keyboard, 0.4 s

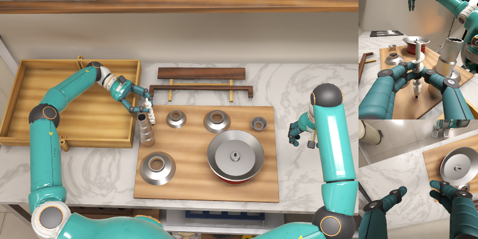R 300 1127 567, 1 100 0, -96 0 29, 46, tips 0 -32 145, 12 31 146, -12 31 146. L -198 1290 805, 81 24 -54, -55 0 -83, 2, tips 0 9 144, 12 -10 146, -12 -10 145. Base. Camera 2282, -6 86 50, 100 7 0

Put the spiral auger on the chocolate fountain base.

L> r3 x2 thumb 0 1 1 index 0 -2 1
